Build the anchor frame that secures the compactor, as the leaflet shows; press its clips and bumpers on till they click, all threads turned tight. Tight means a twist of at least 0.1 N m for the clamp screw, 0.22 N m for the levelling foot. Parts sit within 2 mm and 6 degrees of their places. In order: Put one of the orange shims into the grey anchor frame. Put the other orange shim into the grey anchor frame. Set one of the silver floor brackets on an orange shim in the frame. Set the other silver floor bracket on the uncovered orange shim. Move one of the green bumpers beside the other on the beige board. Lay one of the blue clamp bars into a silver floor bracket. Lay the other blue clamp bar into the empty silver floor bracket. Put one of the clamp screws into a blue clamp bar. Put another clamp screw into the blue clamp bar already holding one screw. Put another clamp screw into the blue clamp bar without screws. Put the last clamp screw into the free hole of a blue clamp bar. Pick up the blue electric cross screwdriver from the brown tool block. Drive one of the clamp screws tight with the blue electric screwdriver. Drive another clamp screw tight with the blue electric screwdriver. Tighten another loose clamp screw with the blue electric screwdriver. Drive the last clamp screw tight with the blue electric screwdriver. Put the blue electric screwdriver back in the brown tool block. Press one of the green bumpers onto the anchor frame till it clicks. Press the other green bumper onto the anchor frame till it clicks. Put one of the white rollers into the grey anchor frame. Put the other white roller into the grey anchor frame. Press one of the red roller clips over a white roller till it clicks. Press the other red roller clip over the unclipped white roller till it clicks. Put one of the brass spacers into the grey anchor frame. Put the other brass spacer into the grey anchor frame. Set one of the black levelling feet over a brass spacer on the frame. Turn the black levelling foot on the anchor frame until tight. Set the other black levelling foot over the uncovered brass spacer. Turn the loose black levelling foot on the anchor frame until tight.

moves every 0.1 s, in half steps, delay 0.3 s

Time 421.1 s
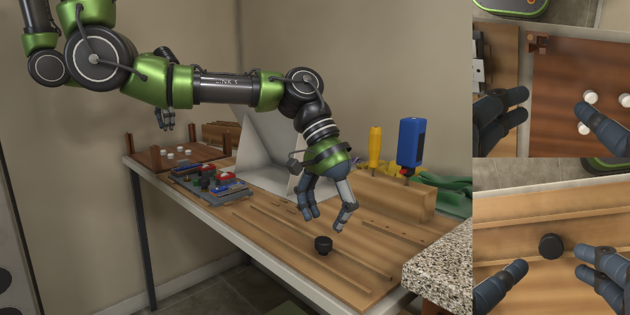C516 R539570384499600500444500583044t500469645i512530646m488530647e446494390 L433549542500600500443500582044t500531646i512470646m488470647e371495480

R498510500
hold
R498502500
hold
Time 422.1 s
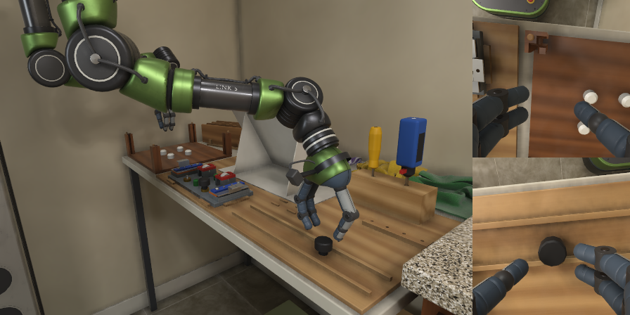C516 R539573384500600500443500582044t500469645i512530646m488530647e446494390 L433549542500600500443500582044t500531646i512470646m488470647e371495480

R498526500
hold
hold
R498500500
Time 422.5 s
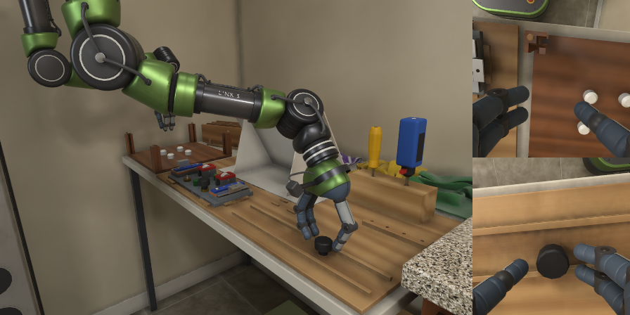C516 R539580384499600500443499582044t500469645i512530646m488530647e449494390 L433549542500600500443500582044t500531646i512470646m488470647e371495480

hold
hold
Rt500505500i500496500m500494499
hold
Ri500496500
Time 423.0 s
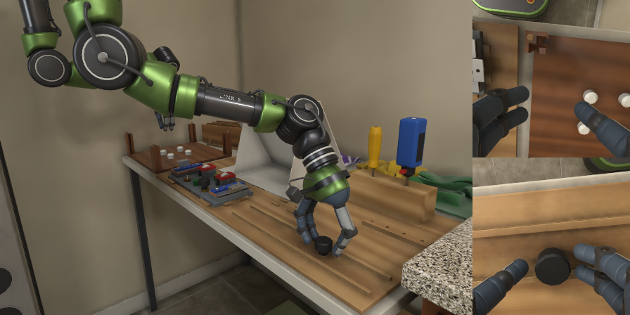C516 R539581384499600500443499582044t500469645i512530646m488530647e449494390 L433549542500600500443500582044t500531646i512470646m488470647e371495480

Rt500504500i500496500m500495500
Rt500504500i500496500
Rt500504500i500496500m500496500
Rt500504500i500496500m500496500
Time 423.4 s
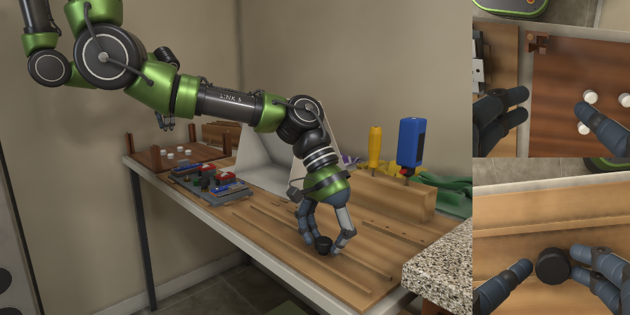C516 R539581384499600500443499582034t500474645i512525646m488524646e449494390 L433549542500600500443500582044t500531646i512470646m488470647e371495480

Rt500499500i500496500m500501500
Ri500496500m500501500
Rt500503499i500499500m500498499
Rt500509498i500497499m500494499
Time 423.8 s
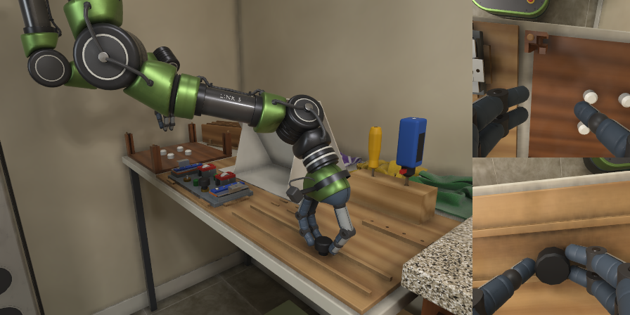C516 R539581384499600500443499582028t500477646i512521646m488522647e449494390 L433549542500600500443500582044t500531646i512470646m488470647e371495480

Rt500510498m500493499
Rt500507498m500495499
Rt500507498i500495498m500493498
Rt500508498i500493498m500492498
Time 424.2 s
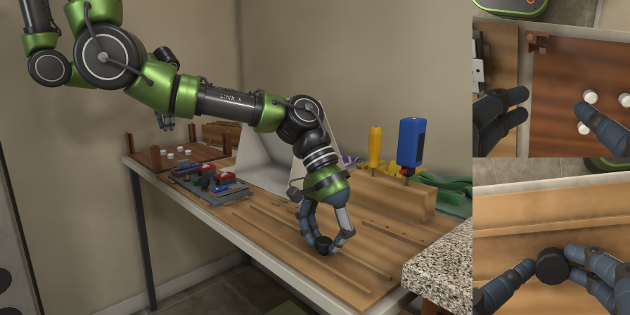C516 R539581384499600500443499582026t500478645i512521647m488522647e449494390 L433549542500600500443500582044t500531646i512470646m488470647e371495480

hold
Rt500508497m500491497
Rt500509497
R498494500500498500500
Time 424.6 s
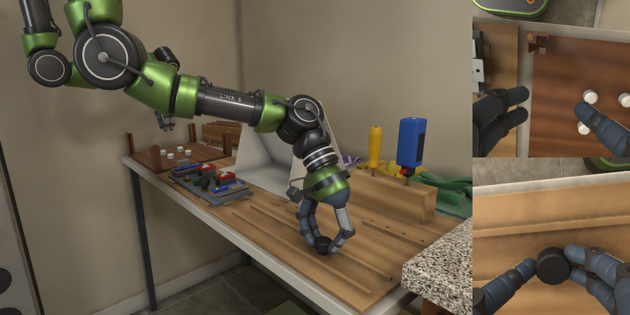C516 R539581384499600500443499582026t500478645i512521646m488522647e449494390 L433549542500600500443500582044t500531646i512470646m488470647e371495480

R498470500500494500500i500493498
R495440505500486498500
R478412527500472498500t500510497
R457398554500460500500
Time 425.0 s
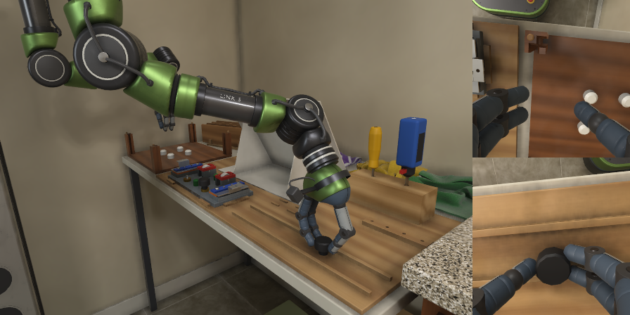C516 R539580384499600500442499582026t500479645i512521646m488522646e449494390 L433549542500600500443500582044t500531646i512470646m488470647e371495480

R429420588500450500500t500511496i500492497m500490497
R410450611500442500500i500491497m500489497
R397480627500438500500
R394492635500436500500
